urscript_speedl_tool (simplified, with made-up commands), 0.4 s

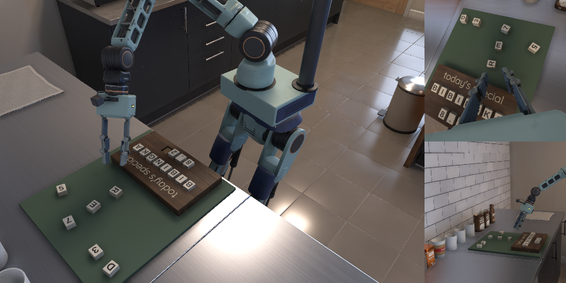R -276 701 753, -7 86 -50, -99 1 15, 40. Base. Camera 806, 1 65 76, 100 -1 0

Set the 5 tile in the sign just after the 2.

speedl(in_tool([0.094, 0.212, 0.078, -0.64, 0.01, 1.08]), a=5)
rq_move(181)
set_base([0.000, 0.000, 0.000])
